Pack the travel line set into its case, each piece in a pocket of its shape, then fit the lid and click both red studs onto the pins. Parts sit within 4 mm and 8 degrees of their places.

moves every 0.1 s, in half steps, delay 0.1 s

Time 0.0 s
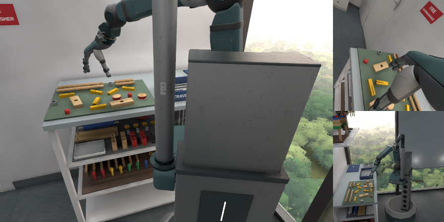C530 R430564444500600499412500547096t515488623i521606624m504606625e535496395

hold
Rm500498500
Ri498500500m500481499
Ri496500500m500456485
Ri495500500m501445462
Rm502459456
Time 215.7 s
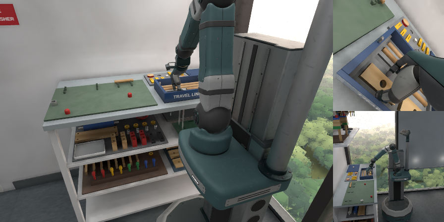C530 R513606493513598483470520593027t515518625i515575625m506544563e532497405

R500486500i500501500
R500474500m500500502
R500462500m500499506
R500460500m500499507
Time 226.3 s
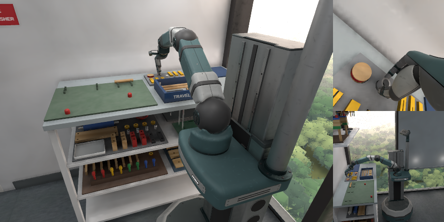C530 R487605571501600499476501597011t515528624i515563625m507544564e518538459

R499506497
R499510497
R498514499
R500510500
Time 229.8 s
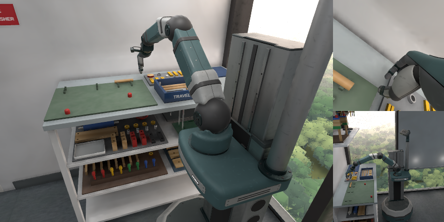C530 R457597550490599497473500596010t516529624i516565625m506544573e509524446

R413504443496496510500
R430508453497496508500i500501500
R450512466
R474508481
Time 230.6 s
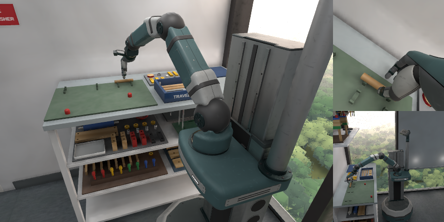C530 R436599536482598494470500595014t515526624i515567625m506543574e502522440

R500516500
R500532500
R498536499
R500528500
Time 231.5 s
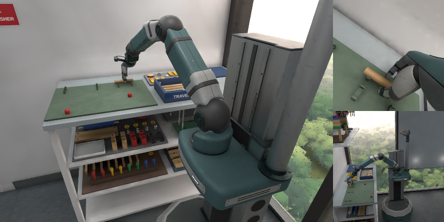C530 R436606536482598494470500595014t515526624i515567625m506543574e501524442

Ri500495500
Rt500505500i500495500
Rt500505500i500497500
Rt500504499i500496499
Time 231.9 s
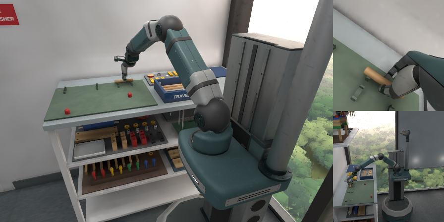C530 R436606536482598494470500595006t515532625i515562626m506543574e501524442

Rt501508497i501492497m500500497
Rt501511496i502488496
Ri502489496m500500497
Rt501512496i502489496m500500497
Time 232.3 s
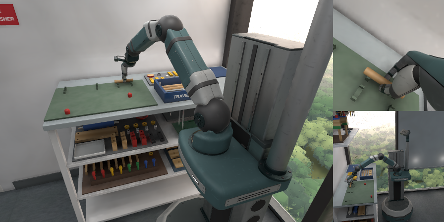C530 R436606536482598494470500595004t515533624i515561625m506544572e501524442

R498500499m500500497
Rm500500497
hold
R500498500m500500497
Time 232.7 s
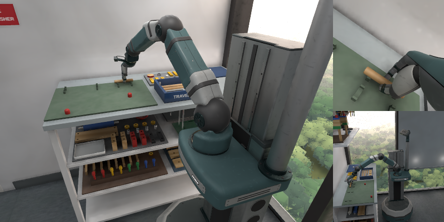C530 R436606536482598494470500595004t515533624i516561625m506544568e501524442

R500484500
R500468500
R501456498m500500497
R501454498
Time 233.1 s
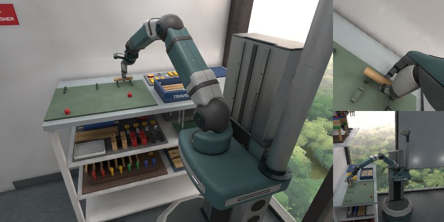C530 R436602536482598494470500595004t515533624i516561625m506544566e502523441

R500470500
R500488500m500501499
hold
hold
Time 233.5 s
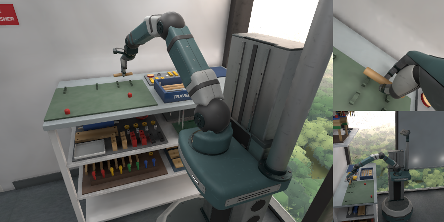C530 R436597535482598494470500595004t515533624i516561625m507545563e503521440

B499500498
B492500490
B478500476
R505498503 B463501459
R507498504 B452502444
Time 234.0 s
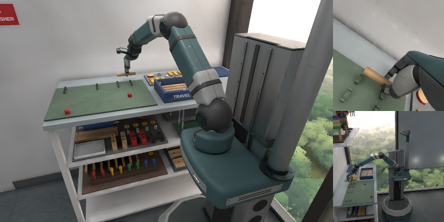C530 R444597540482598495472500596004t515533624i516561625m507545563e508521442

B445503437
B443504436
B446503439
B453503448
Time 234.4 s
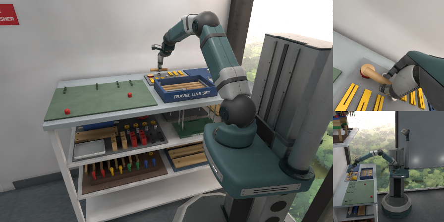C530 R496597562481598498490500600004t515533624i516561625m507545563e540522454

B463502460
B477501475
R496500499
R494500499
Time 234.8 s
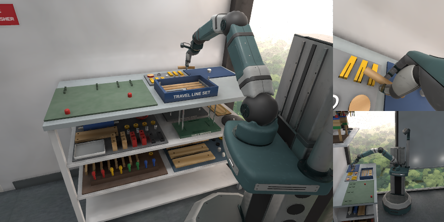C530 R534596571481598500503500600004t515533624i516561625m507545563e564522459

hold
hold
hold
hold
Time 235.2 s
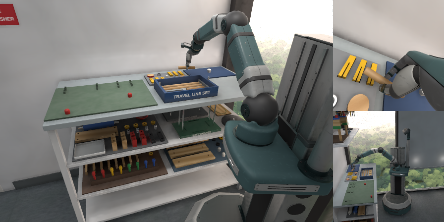C530 R533597571481598500503500600004t515533624i516561625m507545563e564522459

R491476475500498500500
R481454447502494500500
R473450420502492498500
R468464407502490500500
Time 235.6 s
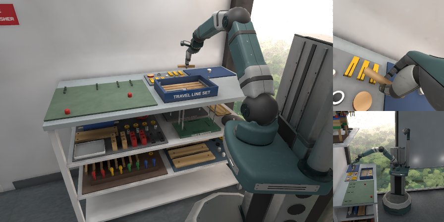C530 R531592565481598501501500600004t515533624i516561625m507545563e564517453

R463478399502488500500
R461488393502486500500
R461496393502486500500
R461498393502486500500
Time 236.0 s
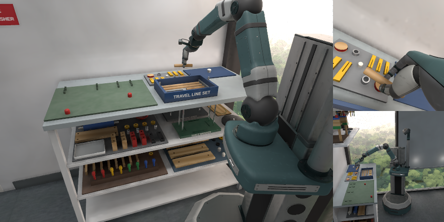C530 R524586544481598502493497600004t515533624i516561625m507545563e565505436

R459498392502484500500
R459498392500482500500
R458504394500482500500
R459516399502482500500
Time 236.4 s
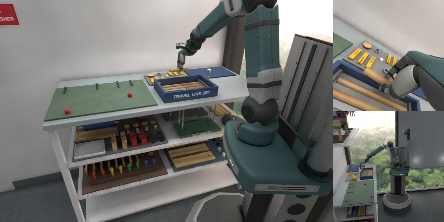C530 R517586521481598502481494598004t515533624i516561625m507545563e568499419

R468546425500486500500
R480574454500492500500
R488576481
R494562492
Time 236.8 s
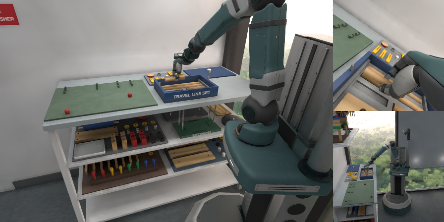C530 R511595505480598501471493596004t515533624i516561625m507545563e569497414

R497544497
R498528500
R500514500500500500500
hold
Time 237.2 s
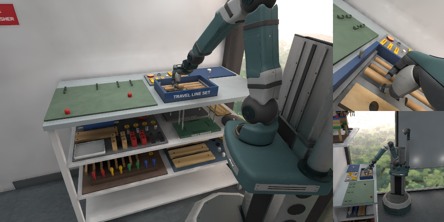C530 R510605504480598501471493595004t515533624i516561625m507545563e566499419

R500500500
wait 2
R500502500
R500506500500502502500
hold
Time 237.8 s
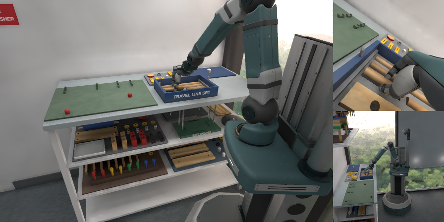C530 R510606504480598501471493595004t515533624i516561625m507545563e565499419

Rt502512497
hold
hold
Rt501506498i501494498
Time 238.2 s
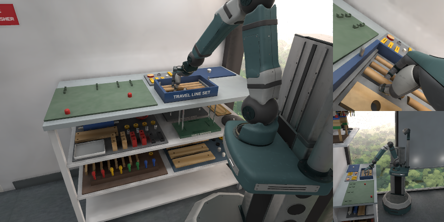C530 R510607504479598501472493596004t515533624i516561625m507545563e565499420

Rt499500500i500499500
Rt500498500i500502500
Rt500497500i500503500
hold
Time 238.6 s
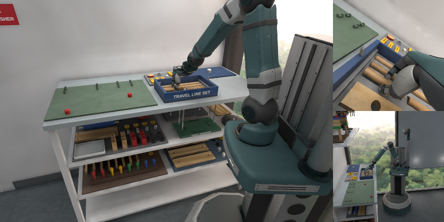C530 R510607504479598501472493596007t515531625i516563625m507545563e565499420

hold
Rt500498500m500498503
Ri499501500m500498507
R500494500
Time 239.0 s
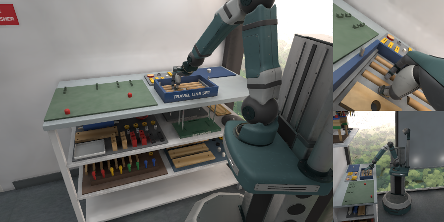C530 R510607504479598501472493596010t515529624i516564625m507544565e565499420

R500480500
R500466500m500500502
R500458500m500500502
R500466500m500500502
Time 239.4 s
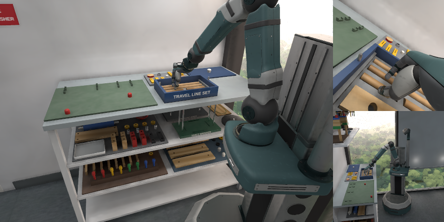C530 R510601504479598501472493596010t515528624i515565625m507543570e567498417

R500482500m500500502
Rm500500502
hold
Rm500501502
R500484502t500498500i500502500
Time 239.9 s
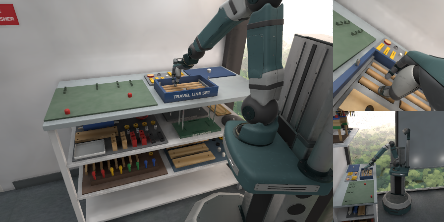C530 R510598504479598501472493596010t515528624i515565625m507542573e568498415

R498454508498500498500
R495442532499498496500
R489458567502496492500
R483480595500496490500
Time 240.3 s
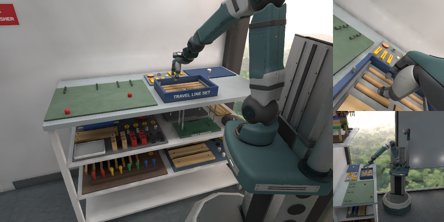C530 R510590507481598501471494596014t515527624i515567625m507543574e569497413

R482494605500496490500
R482500605502494490500
R485502603502494490500
R485506603500494490500
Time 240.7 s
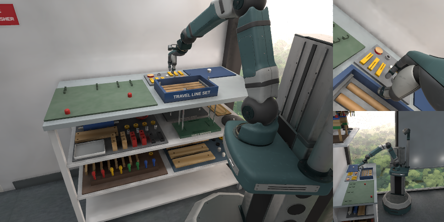C530 R506588528489599500467496594014t515526624i515567625m507543574e562503429

R485512603500494490500
R484524599502492490500
R486538589502494492500
R490546570501496494500
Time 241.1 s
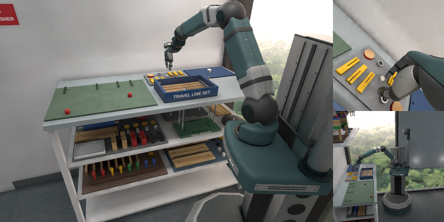C530 R502590550497600499462500592014t515526624i515567625m507543574e554515448

R493548548501496496500
R496534526
R500514510
R502502502502500500500
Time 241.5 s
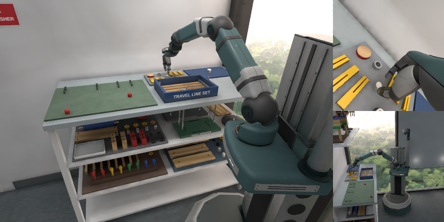C530 R501600562500600499460501591014t515526624i515567625m507543574e551526459

hold
hold
R500516500
R498532498
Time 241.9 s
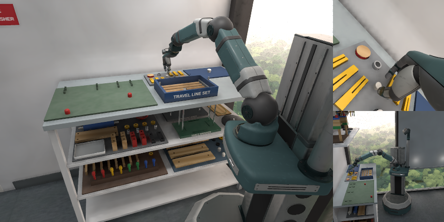C530 R501600562500600500459500591014t515526624i515567625m507543574e551526459

R498536498
R500528500
R500516500
hold
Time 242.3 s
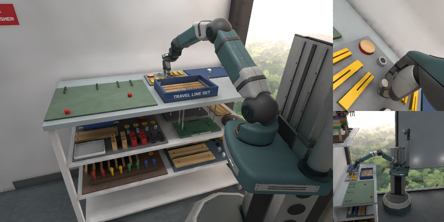C530 R501607562500600500459500591014t515526624i515567625m507543574e550528460

hold
Rt500506500i500496500
hold
Ri500496500
Rt500505500i500496500
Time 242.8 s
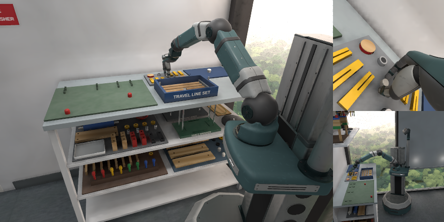C530 R501607562500600500459500591009t515530625i515565625m507543574e550528460

Rt501500500i500496500
Rt500499500i500498500
Rt501510497i501491497m499500499
Rt502520493i503483494m500500497
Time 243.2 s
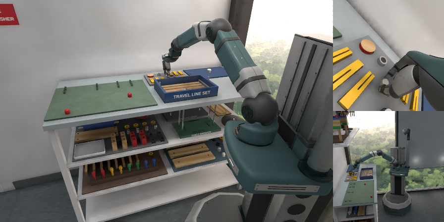C530 R501607562500600500459500591006t515531625i515562626m507543574e550528460

Rt503527489i504477490
Rm500500497
Ri505477490m500500497
Rm500500497
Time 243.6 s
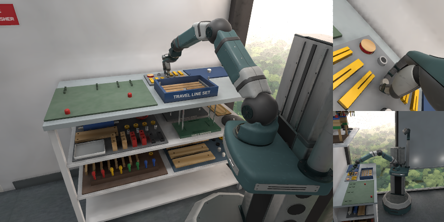C530 R501607562500600500459500591003t515534624i515561625m507544571e550528460

Rm500500497
R502496500
R502488500m500500497
R500474500
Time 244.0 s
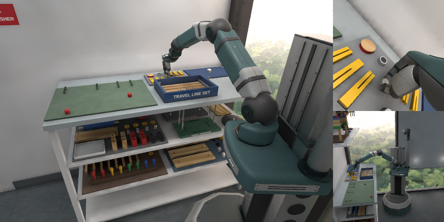C530 R501607562500600500459500591003t515534624i516561625m507544567e550528460

R500448500m500500497
R500426500
R500418500
R500422498m500501498
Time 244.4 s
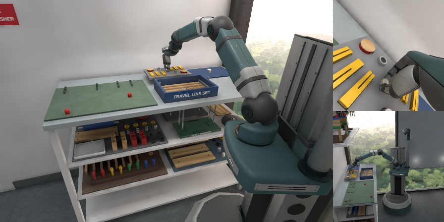C530 R501596562500600500460500591003t515534624i516561625m507544564e551526458

R500442498
R500464500
R500482500
hold
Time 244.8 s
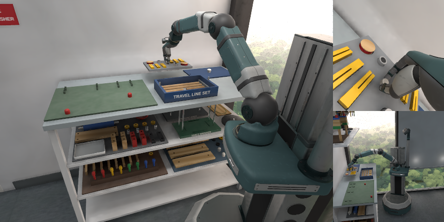C530 R501585562500600500460500591003t515534624i516561625m507545563e552524457

hold
hold
R501496494
R505496487
